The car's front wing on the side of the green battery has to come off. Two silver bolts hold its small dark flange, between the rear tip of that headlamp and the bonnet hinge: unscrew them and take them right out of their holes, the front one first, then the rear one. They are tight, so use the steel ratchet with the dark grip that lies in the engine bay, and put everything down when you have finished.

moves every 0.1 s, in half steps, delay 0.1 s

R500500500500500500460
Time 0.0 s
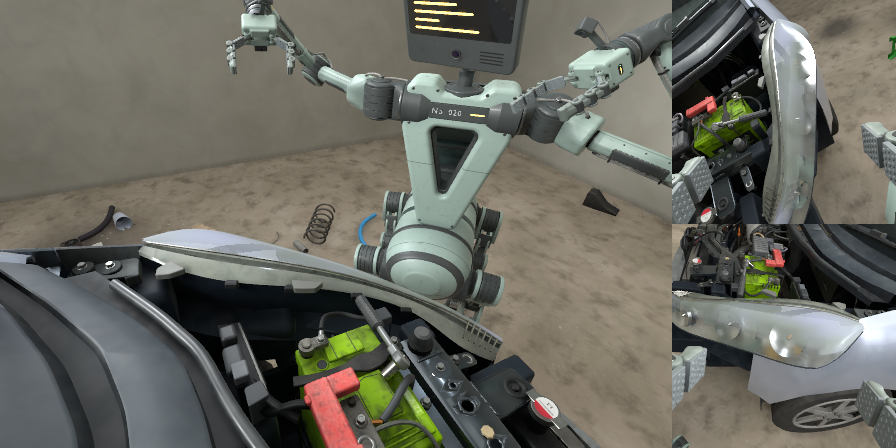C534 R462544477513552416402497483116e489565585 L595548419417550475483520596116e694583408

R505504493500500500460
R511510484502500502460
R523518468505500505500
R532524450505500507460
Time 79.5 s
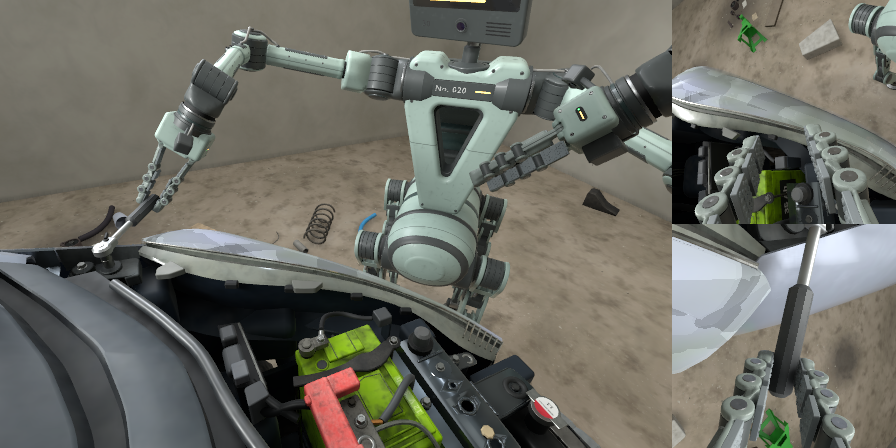C534 R413585403450580467416445495019e450539507 L563559375440572535578542546037e658566388

R455500495503462504500
R508500501501502504500
R555500503501540504500
R586500494502564502500
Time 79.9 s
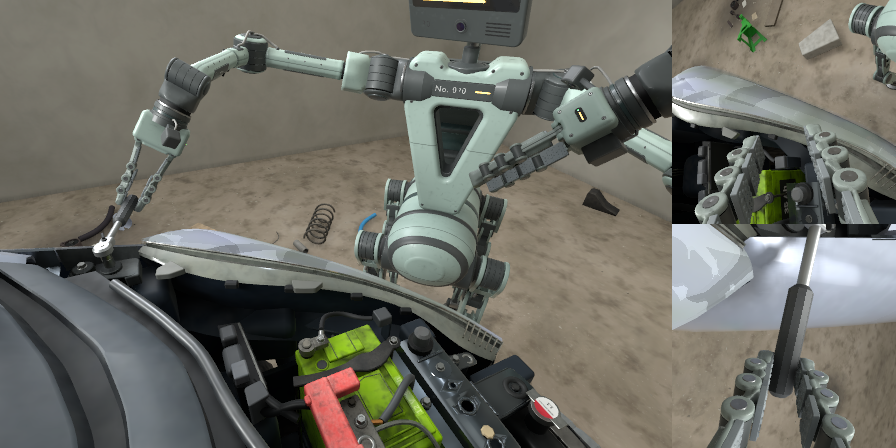C534 R413586403448579466418444494019e449539508 L563559375440572535578542546037e658566388

R602500481504578499500
R605500462502584498500e543452347
R597500449502584498500e563464333
R581500438500576498500e576486339
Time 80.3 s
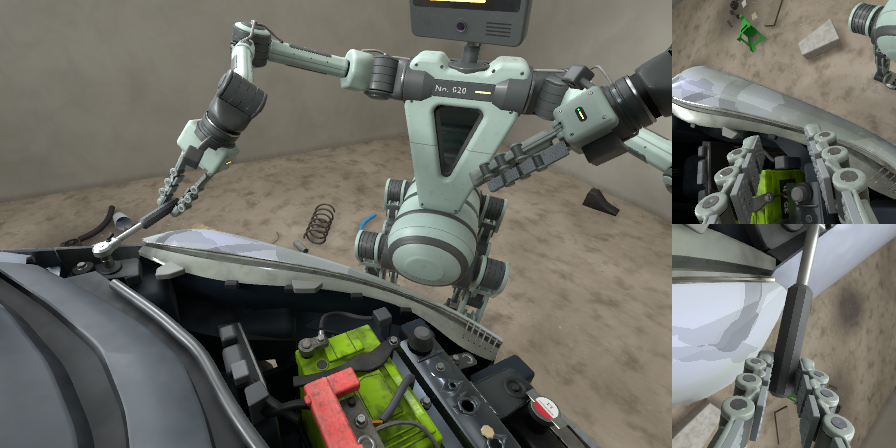C534 R437585394440579510434443549019e459530476 L563559375440572535578542546037e658565388

R570502432498572498500
R554502434496560501500
R537502443496544501500
R509500482498510500500
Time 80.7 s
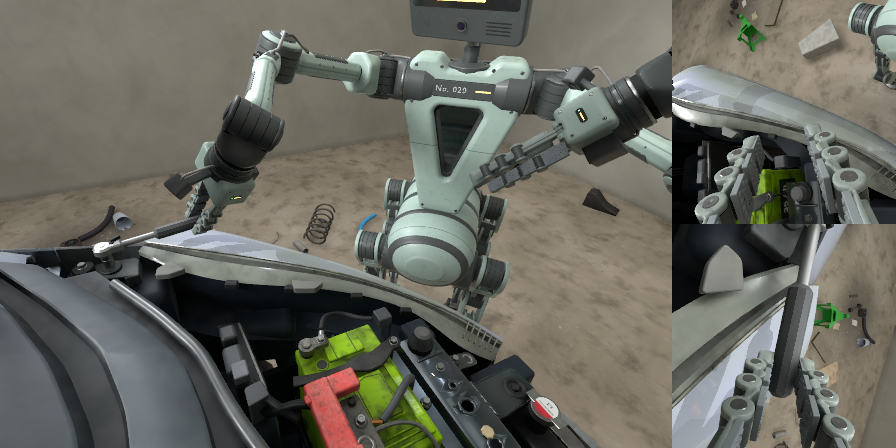C534 R447586382449579534460443571019e479534446 L563559375440572535578542546037e658565388

R482498527498470500500
R455496556497442496500
R438498567499428496500
R421500564500422498500
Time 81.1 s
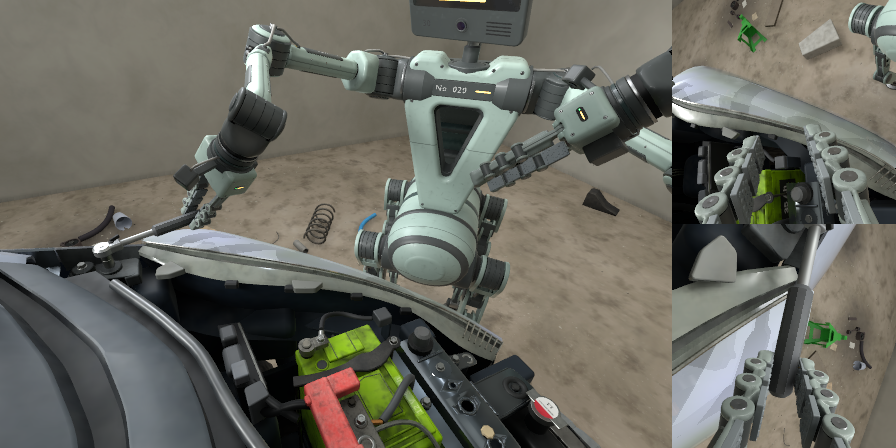C534 R437585394439579508433444549019e463530468 L563559375440572535578542546037e658565388

R408502556502416500500
R397502542502412500500
R391502526502412500500
R400502511502422502500
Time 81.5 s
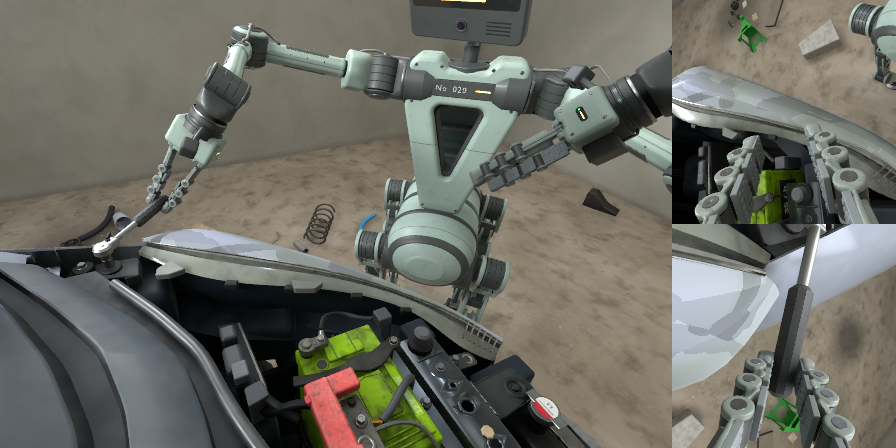C534 R417585402446580473416445504019e450537504 L563559375440572535578542546037e658565388

R422502497503438504500
R465500496
R518500501501512504500e503486491
R561500502503546504500
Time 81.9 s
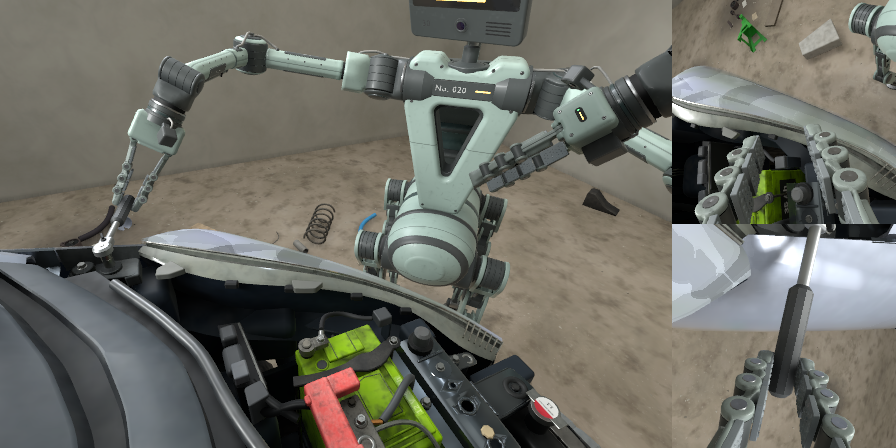C534 R409586402452579462418444487019e449540510 L563559375440572535578542546037e658566388

R590498493502566502500
R602500479502578500500
R603500460502584498500
R594500446500582498500
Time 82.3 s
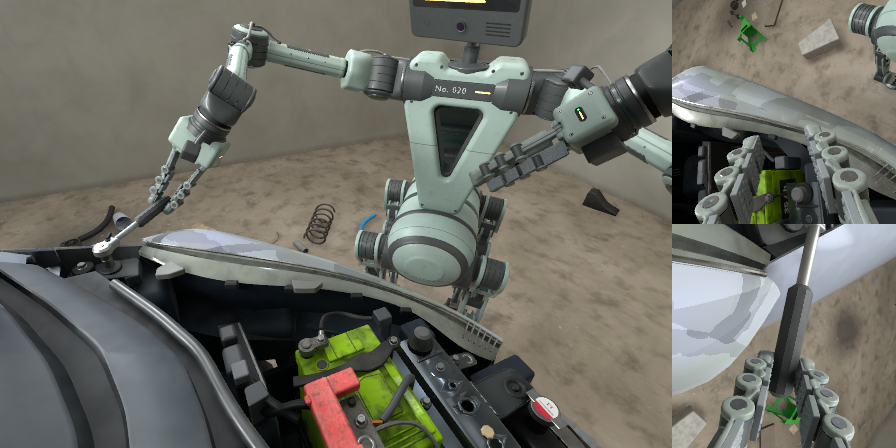C534 R433585397439579502428443540019e455531484 L563559375440572535578542546037e658565388

R579500436500576498500e581488340
R566502432498570500500
R550502435496558501500
R532500450496540501500
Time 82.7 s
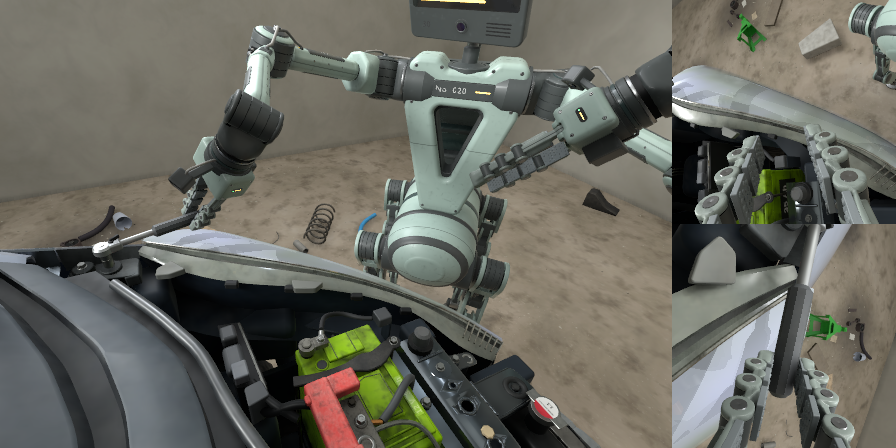C534 R445585384447579531455443569019e476533451 L563559375440572535578542546037e658566388

R503498493498502500500
R477498534498464500500
R451496561497438496500
R434498568499426496500
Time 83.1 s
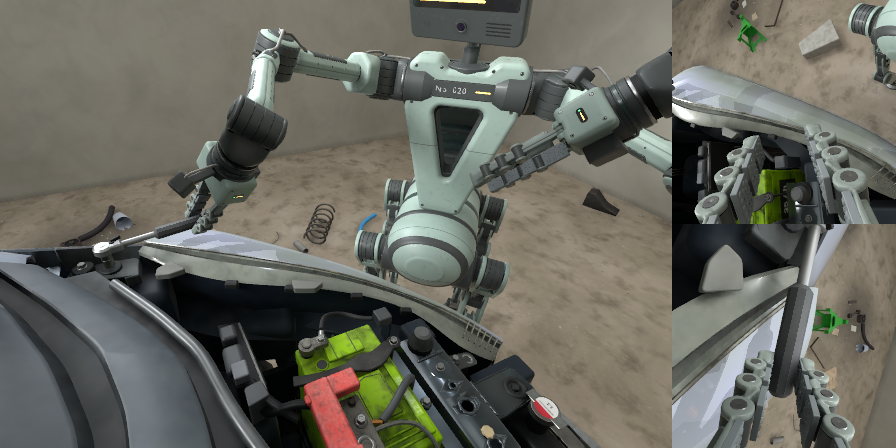C534 R442585389442579520444444560019e467530461 L563559375440572535578542546037e658566388

R419500562502420498500
R406502554502416500500
R395502540502412502500
R390502522502412502500e470542633
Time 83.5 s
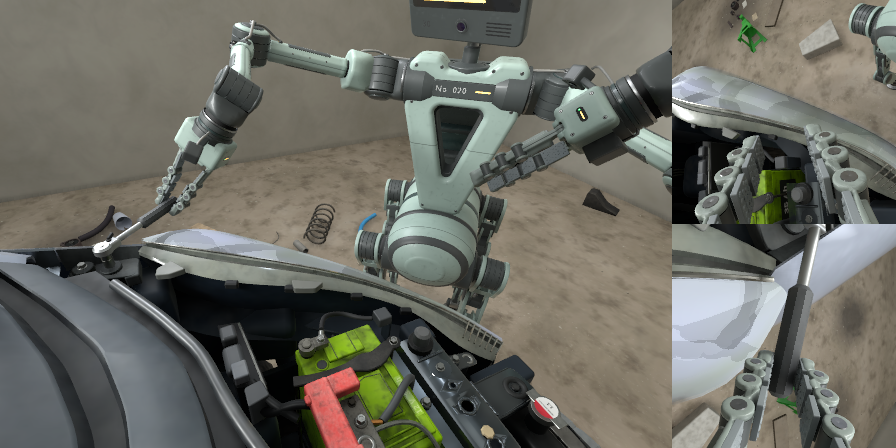C534 R422585402443579480418445515019e451535498 L563559375440572535578542546037e658566388

R404502506502424502500e487530589
R426502496503442504500
R475500498501480504500
R527500504501520504500
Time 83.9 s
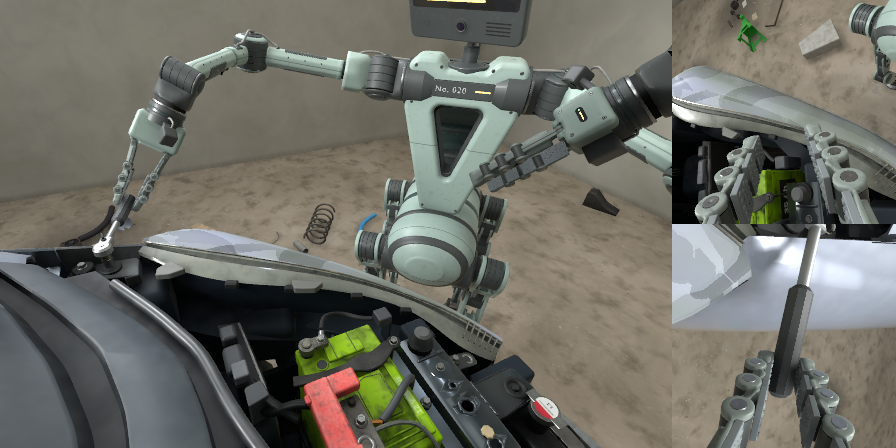C534 R407586402455580460418445483019e449540511 L563559375440572535578542546037e658566388

R571498500503552504500
R598498490504574499500
R607500472502584498500
R604500456502586498500
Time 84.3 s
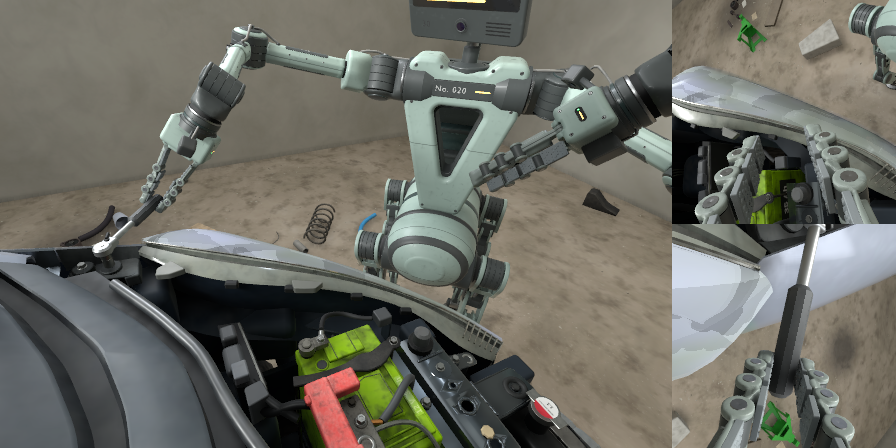C534 R429585399439579494424443532019e453533491 L563559375440572535578542546037e658565388

R590500442502582498500
R574500435500576498500
R560502433498566500500
R544502438496554501500
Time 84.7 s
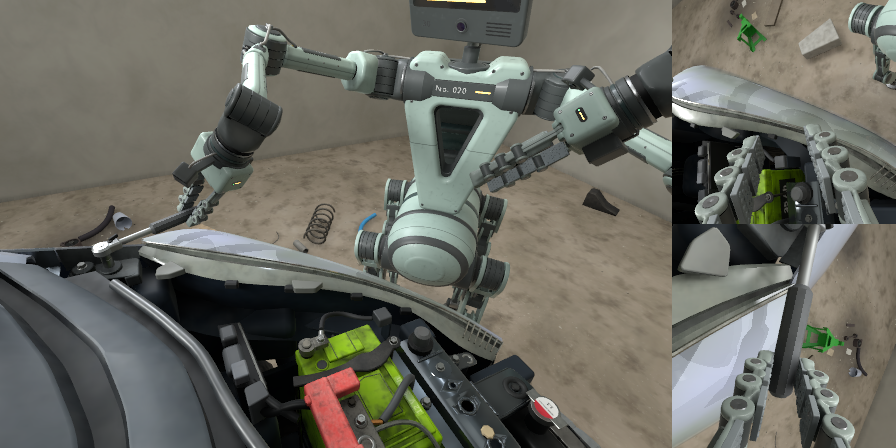C534 R445585385446579530453443567019e472532455 L563559375440572535578542546037e658565388

R524500462496530501500
R495500505498490500500
R469498544498456498500
R446496564497434496500
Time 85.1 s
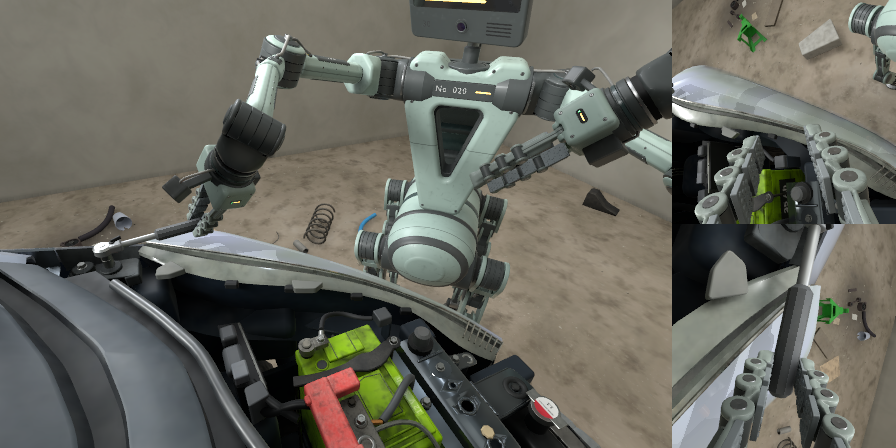C534 R444585386444579525450443565019e471532456 L563559375440572535578542546037e658566388

R430500568500424498500
R415502561502418500500
R403502551502414500500
R394502534502414500500
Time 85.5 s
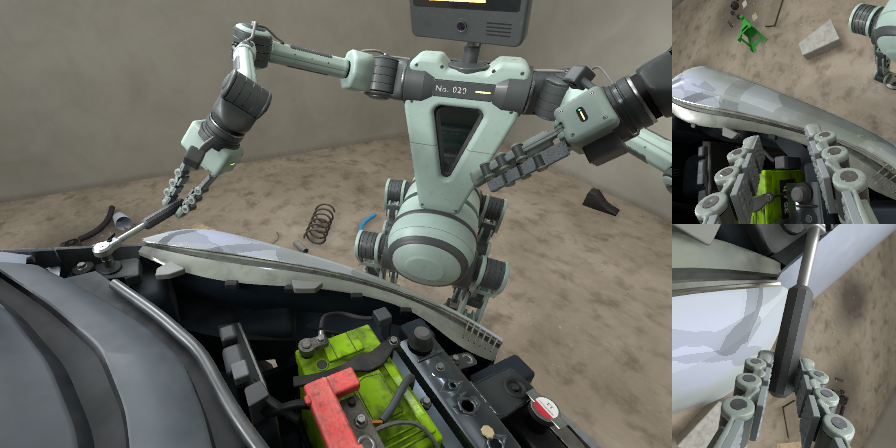C534 R426585400441579487420445524019e452534492 L563559375440572535578542546037e658566388

R393502518502416502500
R409500503503430504500
R434500495503448504500
R465500496501472504500
